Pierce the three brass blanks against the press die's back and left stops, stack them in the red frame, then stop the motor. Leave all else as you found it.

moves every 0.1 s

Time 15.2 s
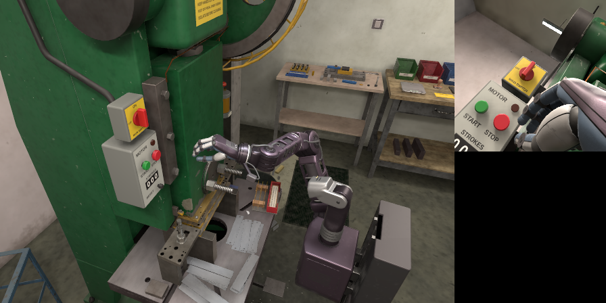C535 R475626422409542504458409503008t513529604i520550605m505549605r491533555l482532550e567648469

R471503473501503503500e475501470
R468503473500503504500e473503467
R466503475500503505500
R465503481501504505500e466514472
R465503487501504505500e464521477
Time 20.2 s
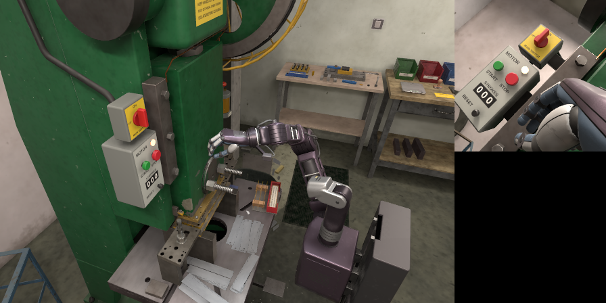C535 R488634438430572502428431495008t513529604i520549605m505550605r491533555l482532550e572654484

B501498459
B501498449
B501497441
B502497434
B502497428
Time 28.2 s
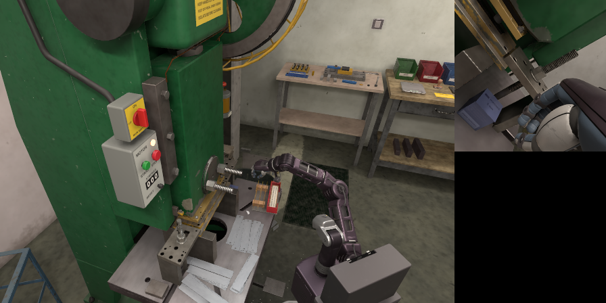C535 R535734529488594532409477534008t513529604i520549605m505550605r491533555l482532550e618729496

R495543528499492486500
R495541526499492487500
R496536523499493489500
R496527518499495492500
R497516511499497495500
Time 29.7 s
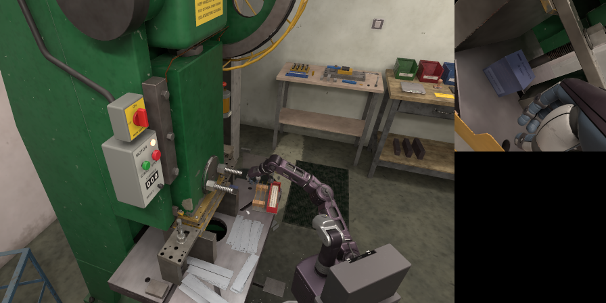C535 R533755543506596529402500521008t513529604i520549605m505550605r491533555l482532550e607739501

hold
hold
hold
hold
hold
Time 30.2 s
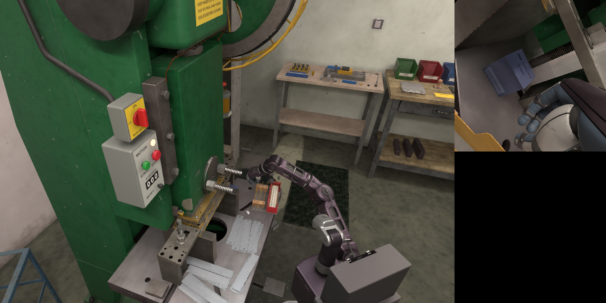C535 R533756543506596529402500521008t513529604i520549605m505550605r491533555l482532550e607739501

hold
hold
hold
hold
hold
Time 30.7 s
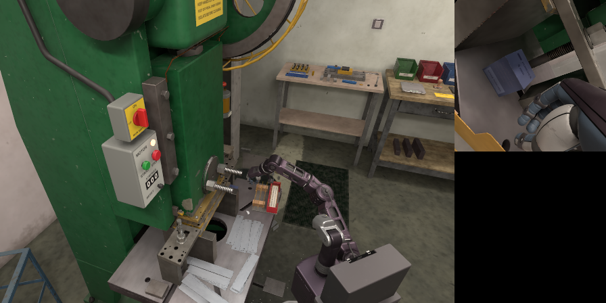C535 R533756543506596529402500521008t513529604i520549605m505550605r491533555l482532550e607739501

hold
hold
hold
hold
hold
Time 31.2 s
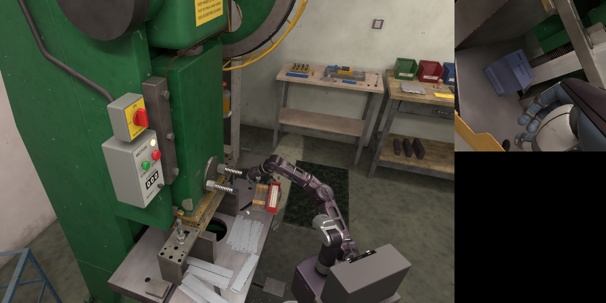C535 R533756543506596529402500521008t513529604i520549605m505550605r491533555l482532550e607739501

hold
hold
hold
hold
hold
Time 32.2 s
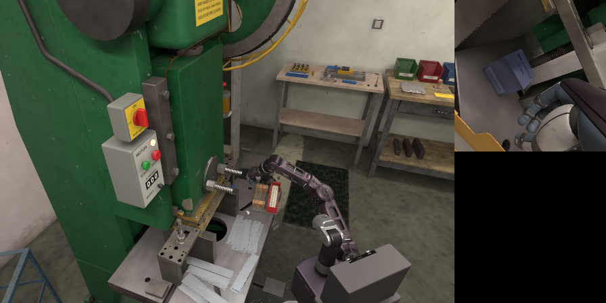C535 R533756543506596529402500521008t513529604i520549605m505550605r491533555l482532550e607739501

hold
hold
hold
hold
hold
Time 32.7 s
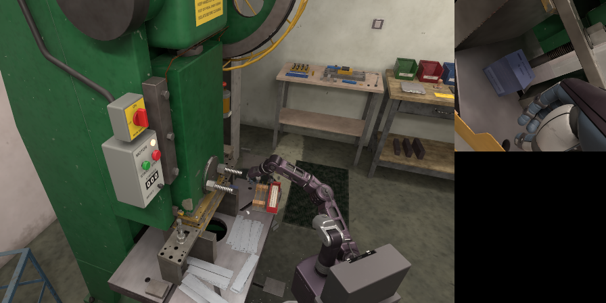C535 R533756543506596529402500521008t513529604i520549605m505550605r491533555l482532550e607739501

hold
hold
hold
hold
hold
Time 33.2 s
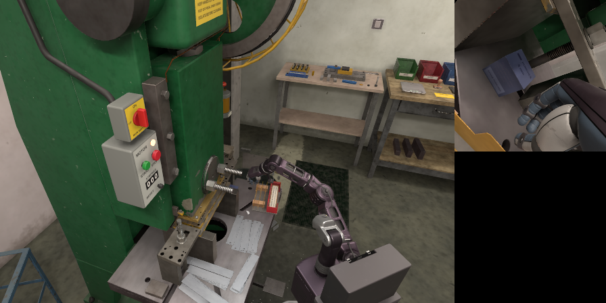C535 R533756543506596529402500521008t513529604i520549605m505550605r491533555l482532550e607739501

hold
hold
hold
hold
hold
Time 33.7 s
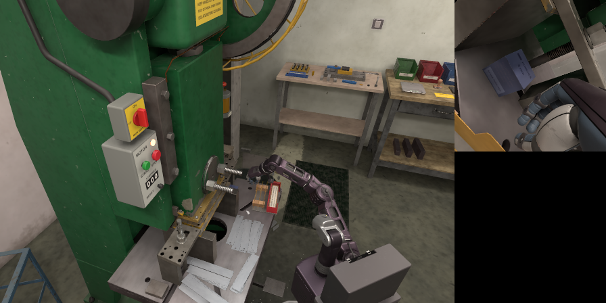C535 R533756543506596529402500521008t513529604i520549605m505550605r491533555l482532550e607739501

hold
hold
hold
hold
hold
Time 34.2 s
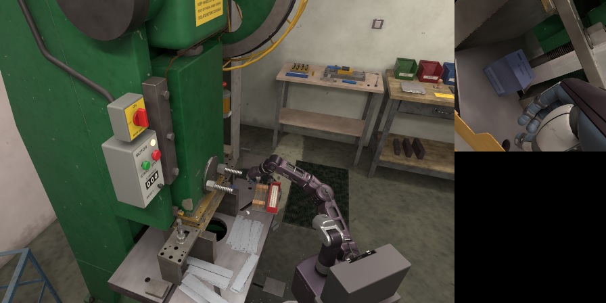C535 R533756543506596529402500521008t513529604i520549605m505550605r491533555l482532550e607739501

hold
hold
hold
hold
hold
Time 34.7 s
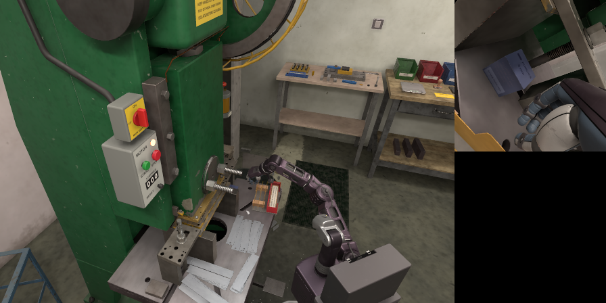C535 R533756543506596529402500521008t513529604i520549605m505550605r491533555l482532550e607739501

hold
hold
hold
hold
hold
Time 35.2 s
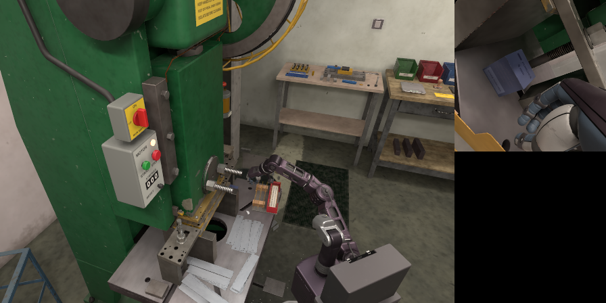C535 R533756543506596529402500521008t513529604i520549605m505550605r491533555l482532550e607739501

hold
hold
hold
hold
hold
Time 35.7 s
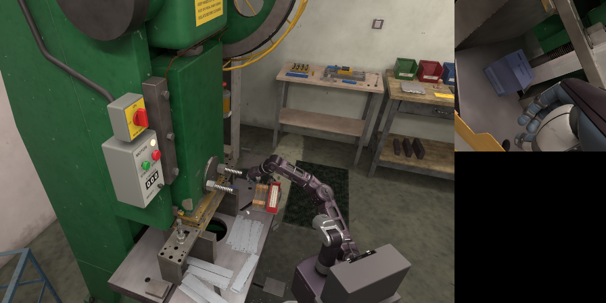C535 R533756543506596529402500521008t513529604i520549605m505550605r491533555l482532550e607739501

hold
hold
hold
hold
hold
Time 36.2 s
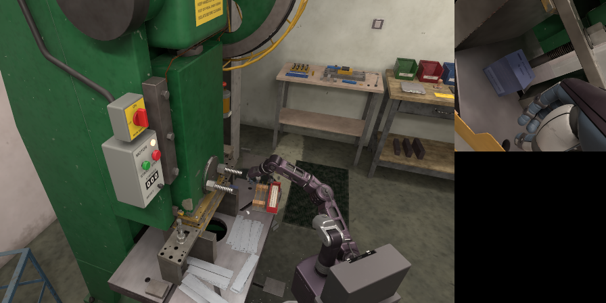C535 R533756543506596529402500521008t513529604i520549605m505550605r491533555l482532550e607739501

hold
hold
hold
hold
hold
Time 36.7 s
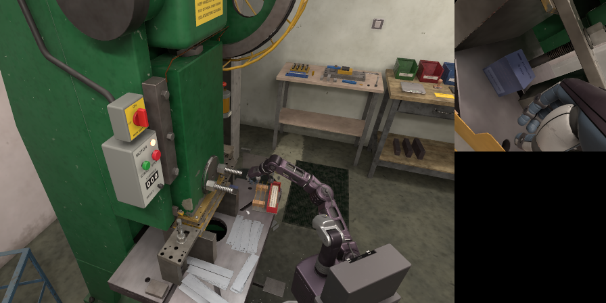C535 R533756543506596529402500521008t513529604i520549605m505550605r491533555l482532550e607739501

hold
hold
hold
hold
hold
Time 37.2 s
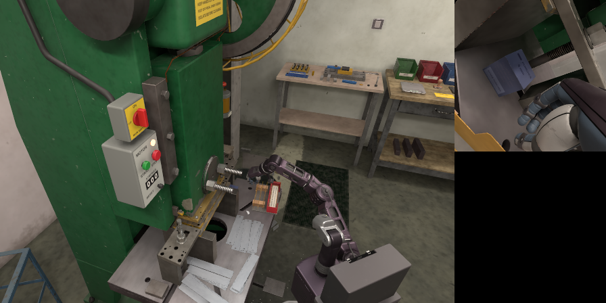C535 R533756543506596529402500521008t513529604i520549605m505550605r491533555l482532550e607739501

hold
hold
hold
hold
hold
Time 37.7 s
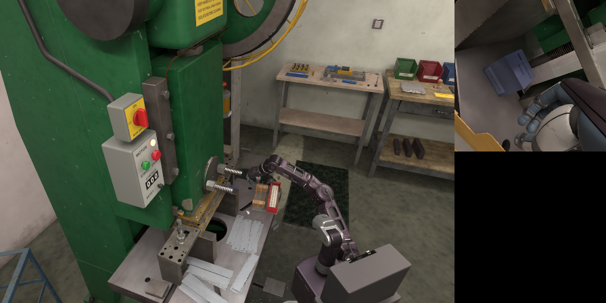C535 R533756543506596529402500521008t513529604i520549605m505550605r491533555l482532550e607739501

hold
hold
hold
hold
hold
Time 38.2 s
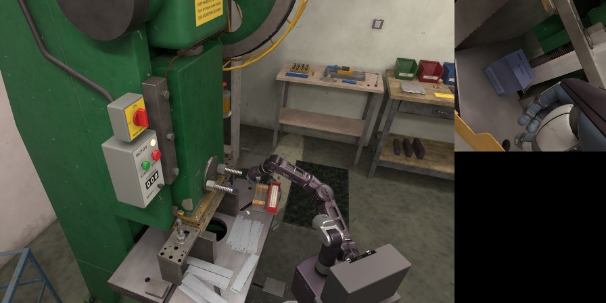C535 R533756543506596529402500521008t513529604i520549605m505550605r491533555l482532550e607739501

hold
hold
R506507497499501500500
R513514495499502500500
R510517497499502500500
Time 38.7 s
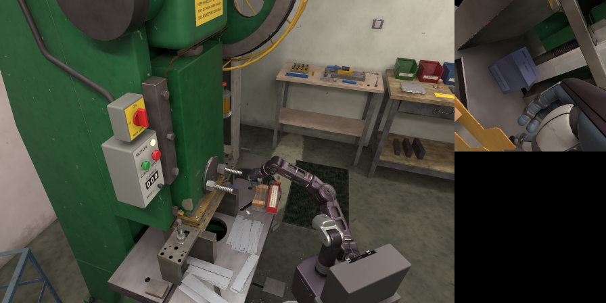C535 R536758542506596528403500523008t513529604i520549605m505550605r491533555l482532550e612740502

R503517499499501500500e513504504
R499518500e509504503
R499516500
R498511500
hold
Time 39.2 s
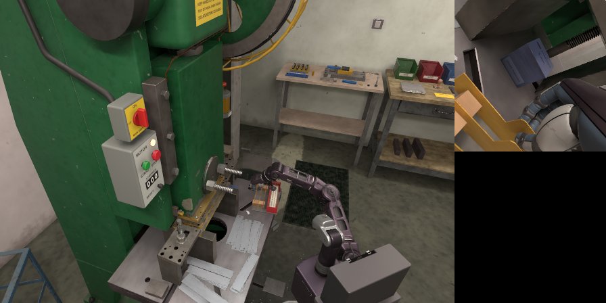C535 R537766541506596527403500524007t513530604i520549605m505550605r491533555l482532550e616743504

hold
hold
Rt500498501
hold
hold
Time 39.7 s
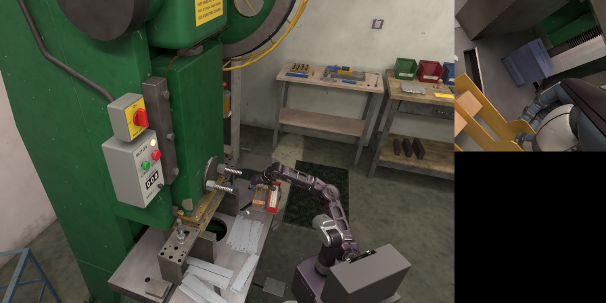C535 R537766541507596527403500524008t513529605i520549605m505550605r491533555l482532550e616743504

hold
Rt500499500
hold
hold
hold
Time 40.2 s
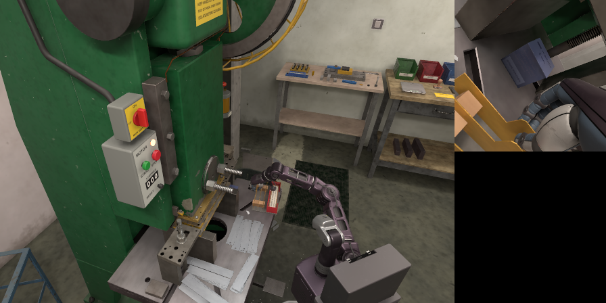C535 R537766541507596527403500524008t513529605i520549605m505550605r491533555l482532550e616743504

hold
hold
hold
hold
hold
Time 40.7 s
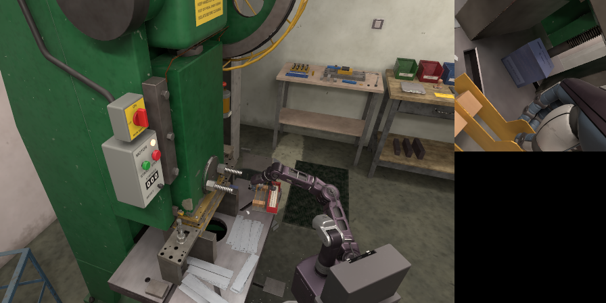C535 R537766541507596527403500524008t513529605i520549605m505550605r491533555l482532550e616743504

Rt500503500i500496500m500496500
Rt500505500i500495500m500495500
R500501501t500505500i500494500m500495500
Rt500506500i500495500m500495500
R499501501t501508497i499495498m500496498
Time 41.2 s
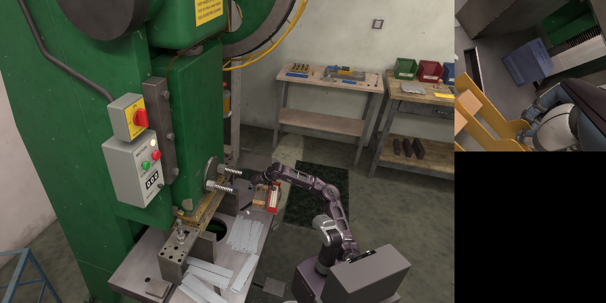C535 R538766541506596527403500524000t513533605i521545606m505545606r491533555l482532550e616743504

Rt503522489i496489494m499490493r500501498l501501498
Rt505534479i495483490m498484489r500500497
Rt505535477i495482490m498484489
Rm498483489r500500498l500500498
R499492501r500500498
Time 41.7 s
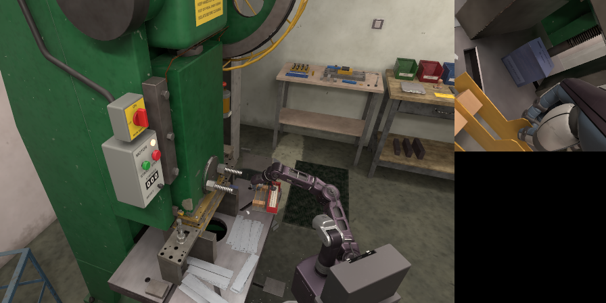C535 R537766541506596527403500524000t513536604i520544605m505544604r492534552l482533548e616743504

R499482501t506533478r500500498l500500498
R500478498501501503500r500500498l500500498
R501479497504503506500
R503481497506504510500r500500498l500501498
R503482494508505513500
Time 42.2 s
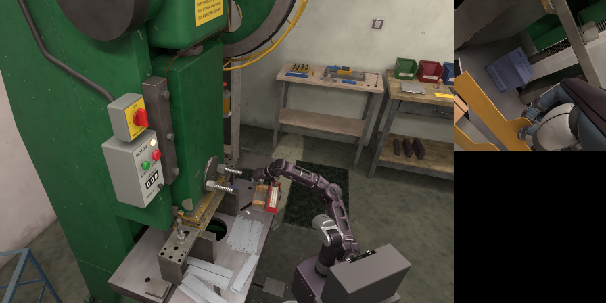C535 R538755541499595532404490527000t513536604i520544605m505544604r492533550l482534545e619739503

R504482492508504515500
R504482491508503517500r500501499l500501498e532497498
R504483490507503517500
R504483488507502517500
R503483487507501517500
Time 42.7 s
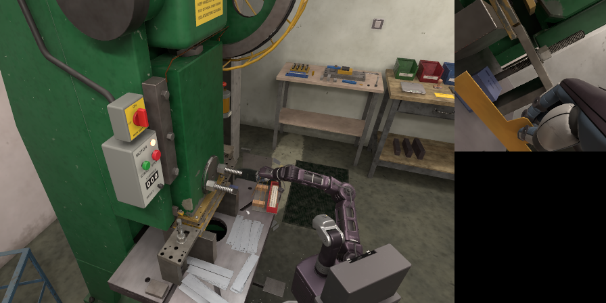C535 R540745536474585546414458529000t513536604i520544605m505544604r492534548l481535543e634738501

R503483486506500517500r500501499
R501485485505499517500
R500486484505498518500
R498487483504498518500
R496487481504497518500t505532479r500501499
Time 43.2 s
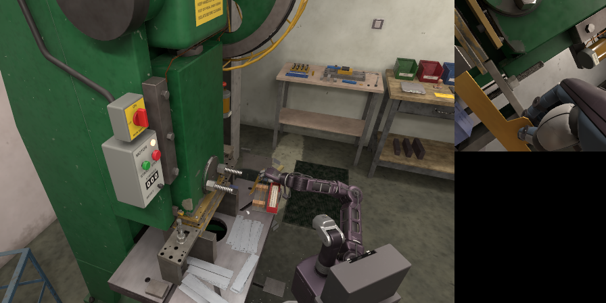C535 R540736527448567554432430522000t513536604i520544605m505544604r492535547l481535542e642743502

R494489479504496518500
R492490478503496518500
R488491476503496518500e491517508
R483493473504496518500
R478495469504496518500
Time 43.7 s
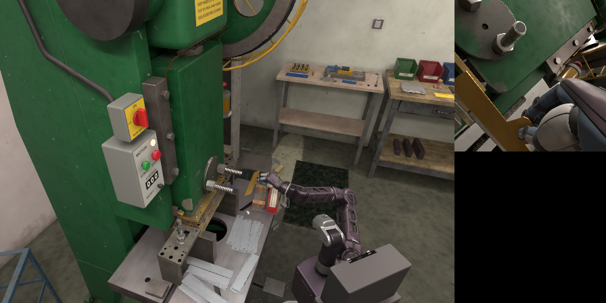C535 R535729514426541553458410512000t513536604i520544605m505544604r492536546l481535542e638753507

R473497467504497518500
R467499465504499517500
R462502464504500516500e442520502
R459505465504502514500e438517495
R458507467504504512500e439513489
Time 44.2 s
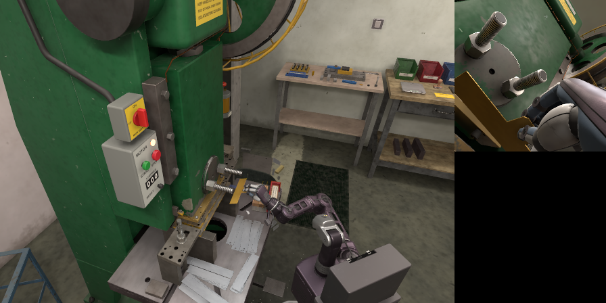C535 R517728495417514554487401505000t513536604i520544605m505544605r492536546l481535542e610764509

R460508470504505510500e442514484
R465507474503505508500e449515481
R473506481502504505500e465505484
R481505487502503503500e479493488
R490502494e493489495
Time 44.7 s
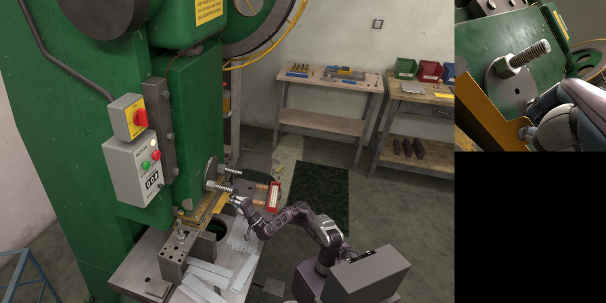C535 R501731483420500561500400500000t513536603i520544605m505544605r492536546l481535542e586768501

hold
hold
hold
hold
hold
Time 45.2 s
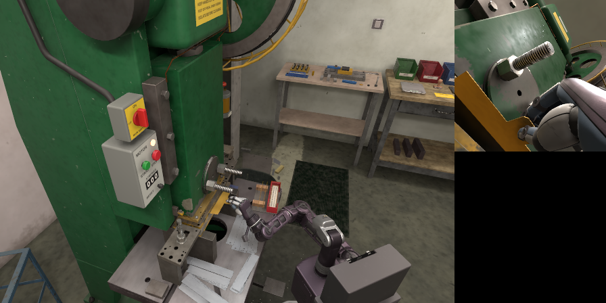C535 R500731483421500561500400500000t513536603i520544605m505544605r492536546l481535542e586766501

hold
hold
hold
hold
hold
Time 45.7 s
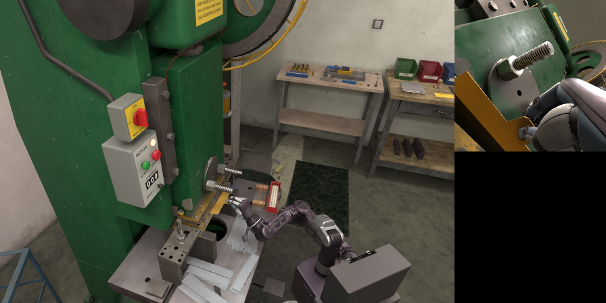C535 R500731483421500561500400500000t513536603i520544605m505544605r492536546l481535542e586766501

hold
hold
hold
R490503503502501500500t504532479i495482490e498494498
R482506506503501499500e496489496
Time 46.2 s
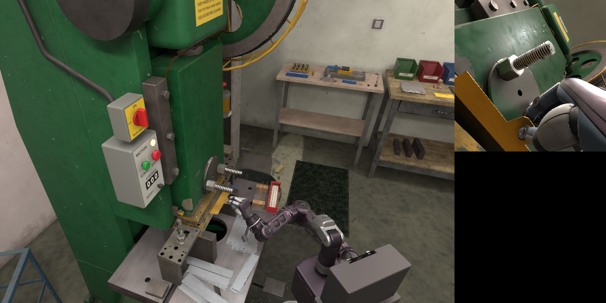C535 R499731483421499561500400499000t513536603i520544605m505544605r492536546l481535542e585765500

R481509506e495494496
R484510507e495501497
R485510507
R485508505
R487505503
